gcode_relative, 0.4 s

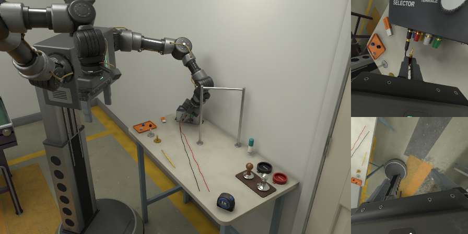R 397 -425 1340, 0 0 -100, 0 -100 0, 110. L 437 399 868, -51 -1 -86, 86 1 -51, 8. Base. Camera 887 -1182 1793, -26 83 -48, 95 30 -1

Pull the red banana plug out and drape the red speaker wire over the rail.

T2 G91 G1 X9.9 Y-28.3 Z62.2 A-4.0 B-7.7 C1.5 S0.0
